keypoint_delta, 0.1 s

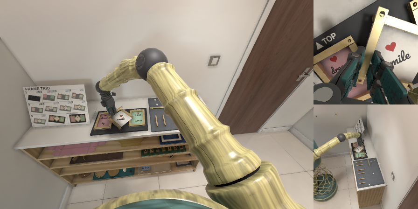R -343 645 667, 3 100 3, 78 0 -62, 15. Base. Head -9 40. Camera 721, 0 65 76, 100 0 0

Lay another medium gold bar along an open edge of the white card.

R500502499512501491488501510 B500500500 E500500
